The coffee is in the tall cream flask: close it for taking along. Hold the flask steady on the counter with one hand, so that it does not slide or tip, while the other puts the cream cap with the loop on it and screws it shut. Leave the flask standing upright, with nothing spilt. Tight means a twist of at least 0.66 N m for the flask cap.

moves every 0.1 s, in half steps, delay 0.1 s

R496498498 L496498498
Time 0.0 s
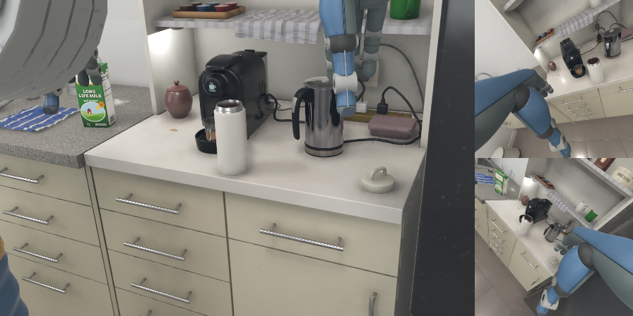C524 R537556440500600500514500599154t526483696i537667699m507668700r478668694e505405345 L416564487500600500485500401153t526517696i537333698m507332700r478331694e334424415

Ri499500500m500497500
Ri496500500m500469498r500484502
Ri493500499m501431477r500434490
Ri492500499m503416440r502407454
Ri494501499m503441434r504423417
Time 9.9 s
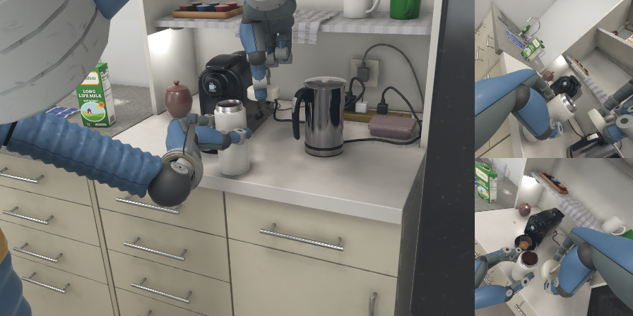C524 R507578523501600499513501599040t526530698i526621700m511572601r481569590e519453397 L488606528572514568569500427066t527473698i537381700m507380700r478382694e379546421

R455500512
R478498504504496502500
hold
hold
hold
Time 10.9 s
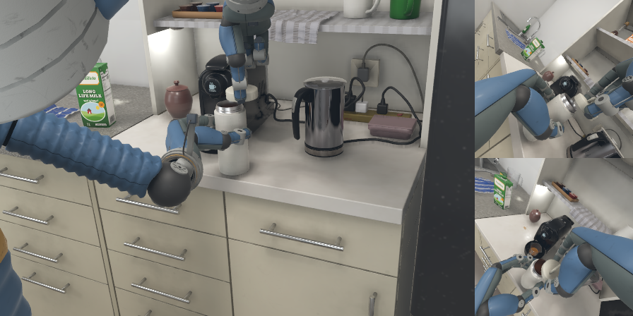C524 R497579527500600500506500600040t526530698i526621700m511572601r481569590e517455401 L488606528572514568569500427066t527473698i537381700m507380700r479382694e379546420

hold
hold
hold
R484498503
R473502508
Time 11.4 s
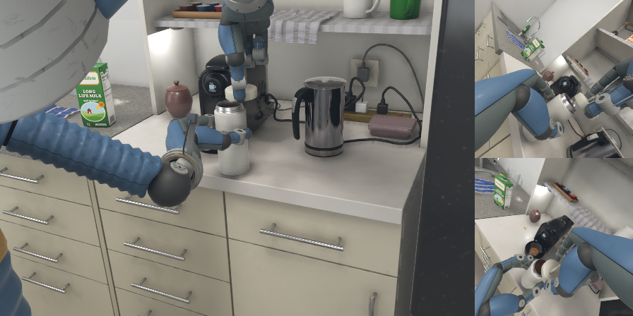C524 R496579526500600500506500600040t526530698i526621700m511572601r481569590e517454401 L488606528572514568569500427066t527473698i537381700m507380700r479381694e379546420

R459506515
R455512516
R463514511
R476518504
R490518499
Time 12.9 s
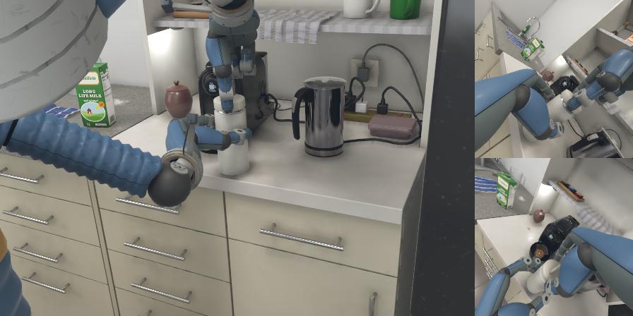C524 R489585530500600500506500600040t526530698i526621700m511572601r481569590e511458406 L488606529572514568569500427066t526473698i537381700m507380700r479381694e379546420

Rt500498500i500501500
Rt500497500i500502500
Rt500497500i500503500
Rt500491500i500507500m500499504r500498504
R496496498t501493500i501507500m500498511r500498508
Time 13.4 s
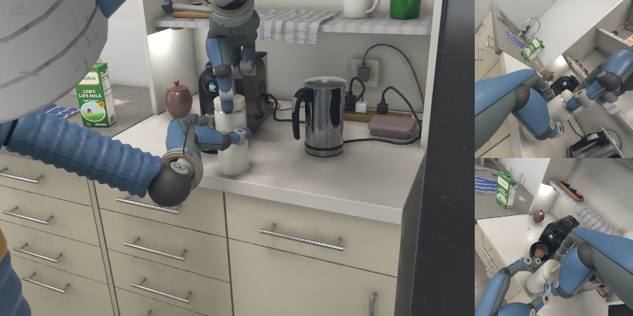C524 R489586530500600500506500600047t526526698i526625700m511572601r481569590e511458406 L488606528572514568569500427066t526473698i537381700m507380700r479381694e379546420

R496494498t501496500i501503500m500497512r500498508
Rt500501500i500498500m500499511r500499509
Rm500501507r501498508
Rt500501500m500501505r501498506
R496494496r500499504
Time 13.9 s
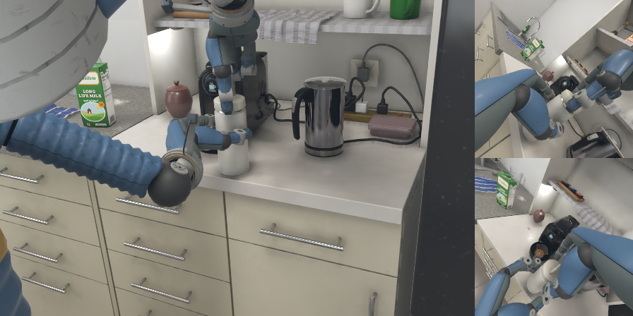C524 R489586530500600500506500600051t526521698i526628700m511570618r482565604e511458406 L488606528572514568569500427066t526473698i537381700m507380700r479381694e379546420

R496486496500498500500
R496472496500496500500r500500501
R496462494500490500500
R497460488500484500500
R497470484500478500500
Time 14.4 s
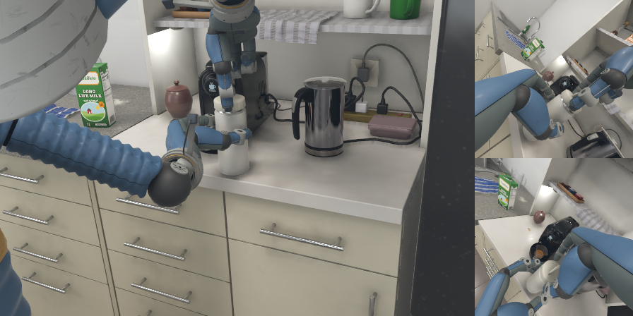C524 R489583530500600500504500600051t526522698i526628700m511570619r482565607e513458405 L488606528572514568569500427066t526473698i537381700m507380700r479381694e379546420

R498482480500476500500
R498492478500474500500
R496496476500474500500
R500498476500478502500
R512496477500484502500e541546487
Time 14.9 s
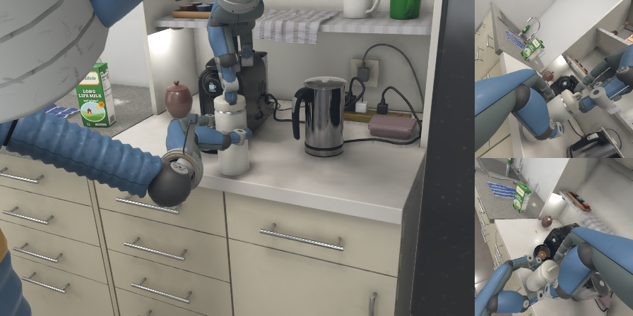C524 R490579526501600500487500599051t526522698i526628700m511570619r482565607e523462400 L488606528572514568569500427066t526473698i537381700m507380700r479381694e379546420

R526496480
R533496483500496502500
R531498482
R530498478
R524498470
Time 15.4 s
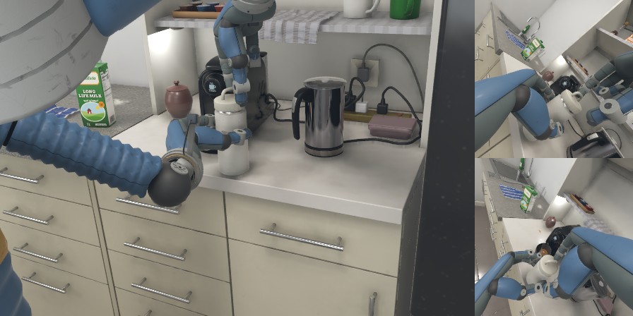C524 R495579523500600500479500598051t526522698i526628700m511570619r482565607e531466395 L488606528572514568568500427066t526473698i537381700m507380700r479381694e379546421

R517498463 L492494497
R507496458
R497496458
R487496459
R479498462e494490500
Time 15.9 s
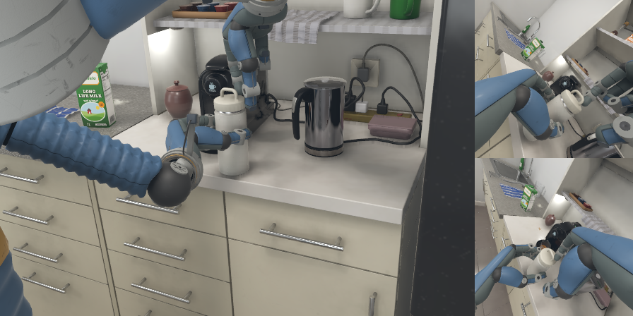C524 R499580516500600501479499598051t526522698i526628700m511570619r482565607e536464390 L488606528572514568568500427066t526473698i537381700m507380700r479381694e379546421

R468496467i501499500e487488507
R462496475
R459496485
R458498495
R458498503
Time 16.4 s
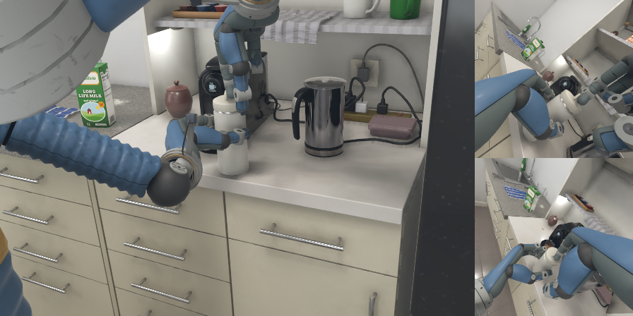C524 R493580511500600501480499598051t526522698i527627700m511570619r482565607e532457389 L488606529572514568569500427066t526472698i537381700m507380700r479381694e379546421

R459498513
R466498521
R472498528i499501500
R482498531
R489496535i499502500
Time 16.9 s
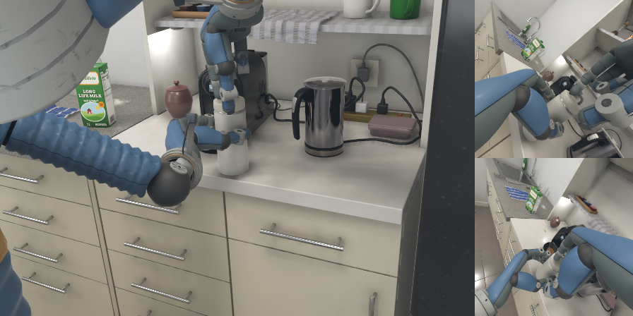C524 R487580514500600499480501598051t526522698i527626700m511570619r482565607e528457393 L488606528572514568569500427066t526472698i537381700m507380700r479381694e379546421

R499496534
R509496533i500501500
R520498528
R528498522
R533498515 L496496496
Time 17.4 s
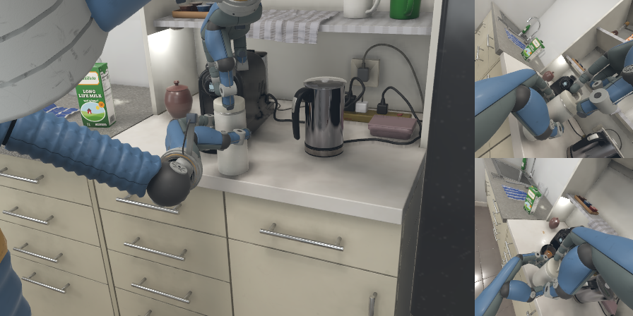C524 R487580521500600499479501598051t526522698i526627700m511570619r482565607e528463397 L488606528572514568569500427066t526472698i537381700m507380700r479381694e379546421

R534496505
R535498493
R531496484e517520493
R526496478
R520496478
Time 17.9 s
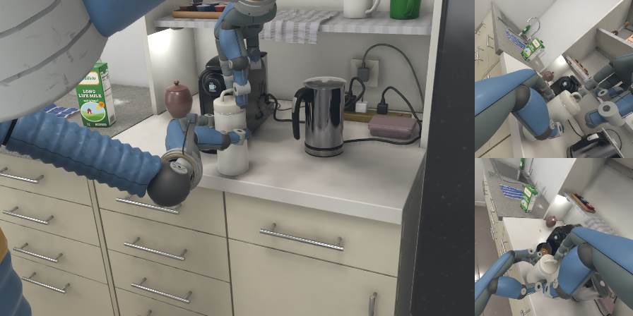C524 R495580523500600500479500598051t526522698i526628700m511570619r482565607e532467395 L488606528572514568569500427066t526472698i537381700m507380700r479381694e379546421

R510496481i500499500 Lt501464492i499519496m501511497r500505499
L494496496
R496496498
R495496512
R486496523
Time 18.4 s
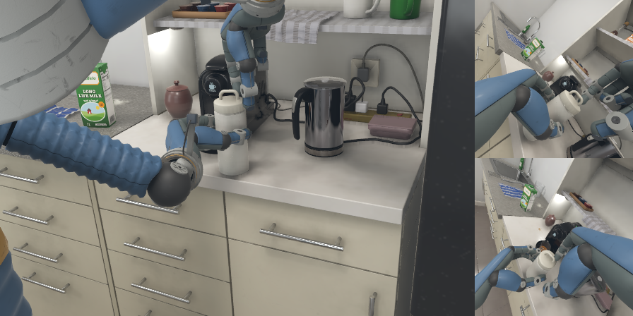C524 R498581520500600500479500598051t526522698i526628700m511570619r482565607e534466393 L488606528572514568568500427066t526472698i537381700m508380700r478381694e379546421

R471496532
R459498537
R451498540
R457508531
R470520520
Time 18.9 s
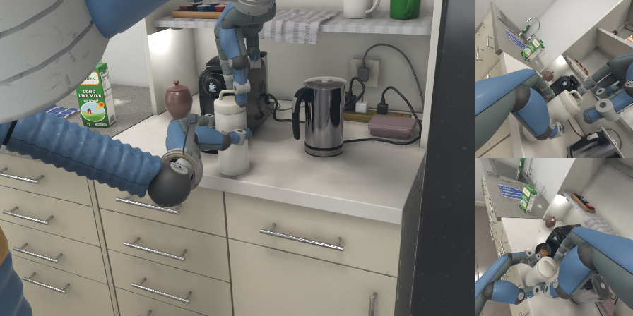C524 R493581527500600499479501598051t526522698i526627700m511570619r482565607e529469399 L488606528572514568568500427066t526473698i537381700m508380700r478381694e379546421

R483530507
R494534500
R496526498
hold
hold
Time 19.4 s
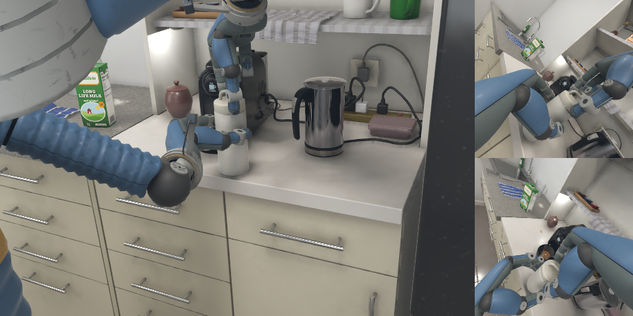C524 R490587530500600499479501598051t526522698i526627700m511570619r482565607e526473403 L488606528572514568568500427066t526473698i537381699m508380700r478381694e379546421

hold
hold
hold
Rt500504500i500496500
R496496496500502500500t500512500i500488500
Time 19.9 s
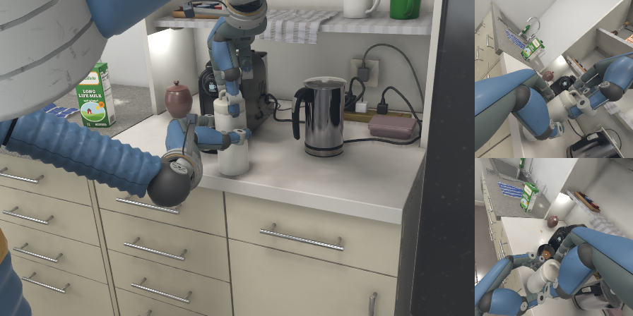C524 R489588530500600500479500598051t526522698i526627700m511570619r482565607e526473403 L488606528572514568568500427066t526473698i537381699m508380700r478381694e379546421

Rt500512500i501488500
R496496496500504498500t500499500i500499500
R496496498500506498500t501511498i502489498m500500498r500500498
R496496498500508498500t502525495i503476495m500499495r500500495
R494496498500514500500t503536492i505466492m500499495e473494516
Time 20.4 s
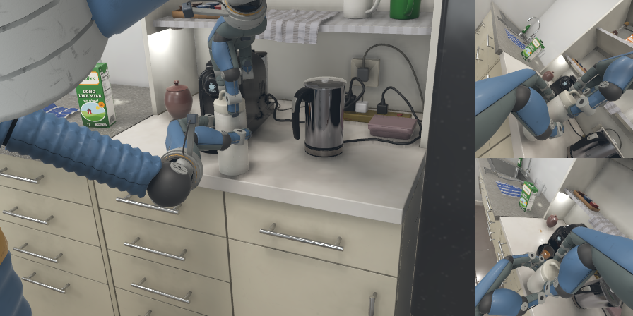C524 R490588530500600500481500598043t526526698i527621700m511570619r482565606e525472403 L488606528572514568568500427066t526473698i537381699m508380700r478381694e379546421

R494494498502520500500m500500495r500500495
R494494496500530500500t503537493i505464492m500500495r500500495
R494494498500538498500m500500495r500501495
R494496498500544498500t503537492m500500495r500501496
R496496498500548496500t504537492m500500495r500501496
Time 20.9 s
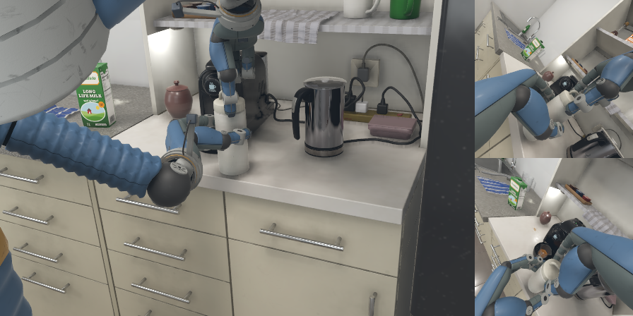C524 R489588530499600500497500600040t526529698i527620700m511569610r482565597e516463405 L488606528572514568568500427066t527473698i537381699m508380700r478381694e379546421

R496498496500548496500m500500495r500501496e389468539
R498500496500548496500
R498502498500548496500t505537492m500501497r500502497
R498504498500550496500
R496506498500550496500m500502498r499502498
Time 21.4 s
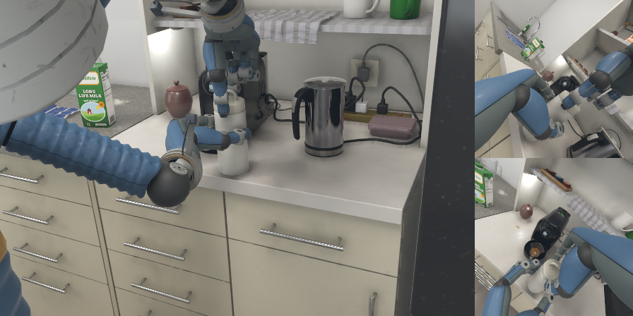C524 R489588530499600500530500595040t525529698i527620700m511570603r482567592e495453411 L488606528572514568568500427066t526473698i537381700m508380700r478381694e379546421

R496508496500548496500e427526534
R498508496500542496500t512537493m500502499e441530531
R500508496498536498500e458534527
R502508496498526498500t519537493e476534522
hold
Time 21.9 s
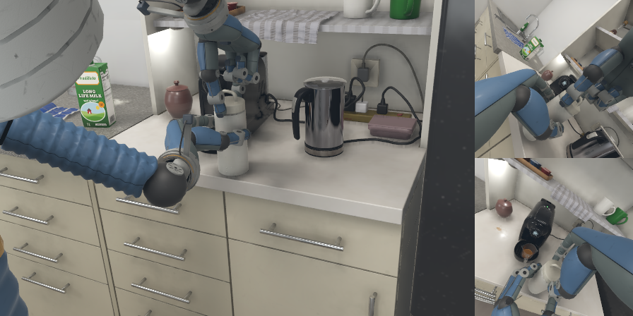C524 R489588530500600501556500583041t515528697i530618700m511572601r481569590e481452414 L488606528574514566566500425066t526472698i537381700m508380700r478381694e378546422

Rt523538493i501466492
hold
Rt524539493
hold
R502506494500508500500t513520498i500483497 Lt500482498i499510499m500506499r500503499
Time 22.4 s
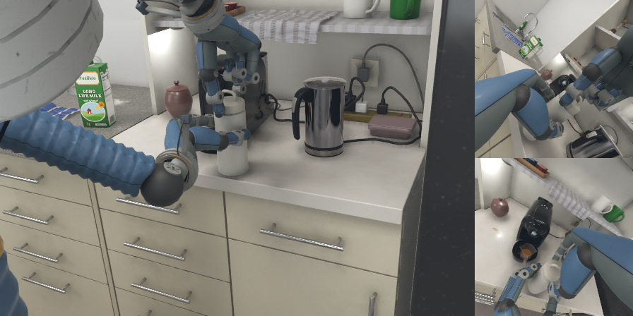C524 R489588530500600500558500581041t515528697i530618700m511572601r481569590e480452415 L488606528575514565565500424066t526472697i537380700m508379700r478380694e377545423

R502504496500506500500t499500500i500499500 Lt500501500i500501500m500501500r500501500
R502502496500500500500t499499500i500501500 Lt500502500i500499500m500499500r500499500
R500500494498494498500t500498500i500503500 Lt500502500i500498500m500497500r500497500
R501498492500490498500t501497500i500504500 L498492496t499502500i500496500m500496500r500495500
R499496492500490500500t504492500i499508500m500499505r500498504 Lt499506500i500492500m500492500r500490500
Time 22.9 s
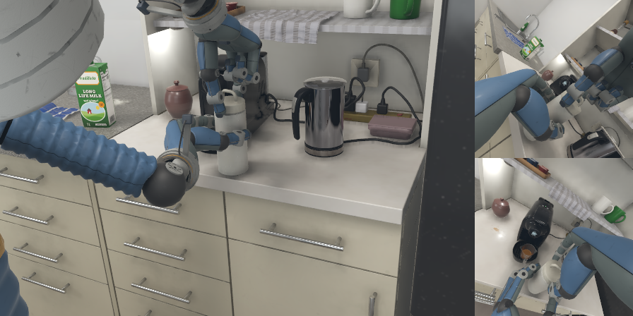C524 R489588531500600500557500582045t514526697i530620700m511572601r481569590e481452415 L488607528574514566567500426072t526476698i537379700m508377701r478379694e378546422

R498492494500492500500t507486500i497517500m500499509r501497509 Lt500515500i500484499m500485499r500484500
Rt508486501i497517500m500500509r501496510 Lt500515500i500483499m499484499r500483500
R494488498t507491501i498510500m500500509r501498510 L494494496t501510500i500489500
R494486498m500499508r500499507
R496472498t503500500i499500500m500499507r500500505 L489494491m500499500
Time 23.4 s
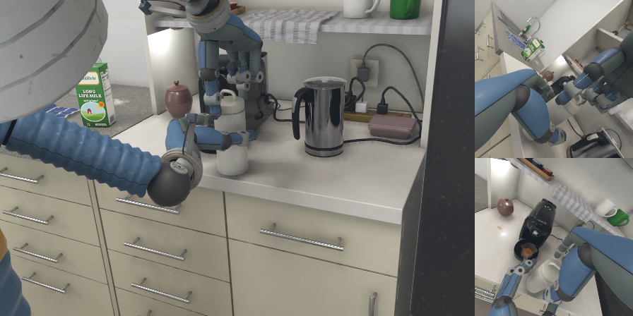C524 R490588530500600500552500585070t523509698i527640700m511572612r482565601e483451414 L488606528572514568569500427106t526491698i537359699m507359700r478358694e379546421

R496450496 L480492480e481506511
R496426494500498500500t501501500m500500502 L463490465
R495404490e532476476 L444486449
R494398475500492500500e539464467 L431482436
R488408451500482500500m500500501e546454455 L423480430
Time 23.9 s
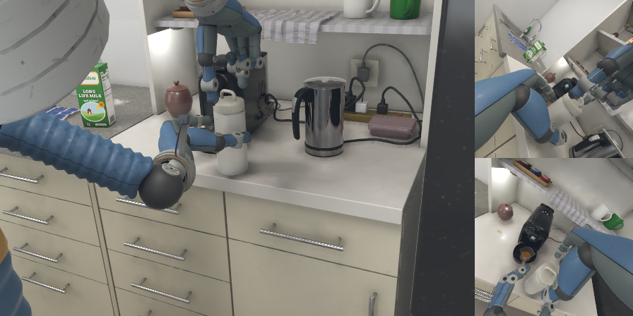C524 R490576530500600500552500586070t526510698i526640700m511570619r482565606e486443408 L482605523571515568569500428108t527492698i537358700m507358700r478357694e368542429

R488430429500472500500e556452446 L427482432
R487454415498466500500e561458445 L440484443
R487470417498466502500e558470450 L459488459
R489482431498474502500e553486464 L478492478
R490490453498482502500e544500481 L489496491
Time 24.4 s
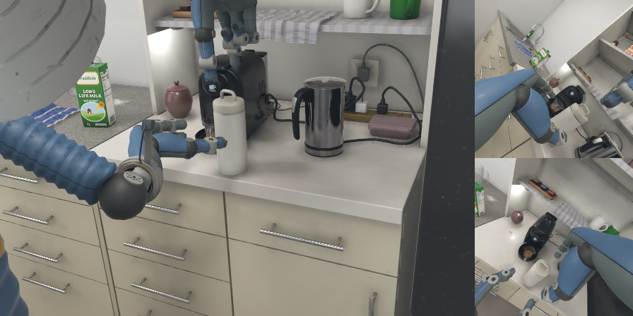C524 R488564517501600501536499593069t526510698i526640700m511570620r482565606e492431396 L470602511572515568569500427108t527492698i537358700m507358700r478357694e358538436

hold
hold
hold
R496498494
hold
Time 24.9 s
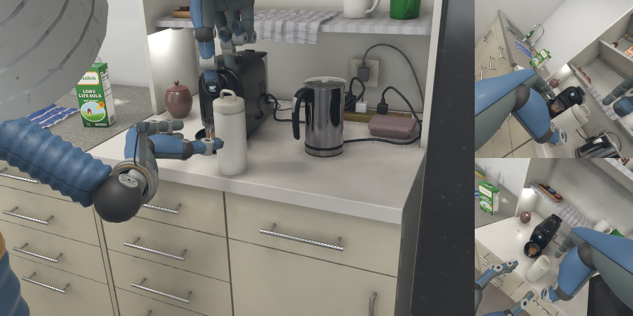C524 R487563512500600500528500596069t526510698i526640700m511570620r482565606e496428392 L469603511572514568569500427108t527492698i537358700m507358700r478357694e357538436

hold
hold
hold
L498496496
hold
hold
